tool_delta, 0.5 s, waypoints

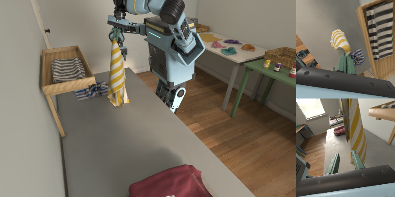R -191 483 1227, 26 34 -90, -96 0 -27, 37. L -192 293 1065, -24 96 -12, -96 -22 17, 2. Base. Camera 1611, 0 56 83, 100 0 0

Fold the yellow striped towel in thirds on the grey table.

R500500500 L500500499500501501498 B501500500
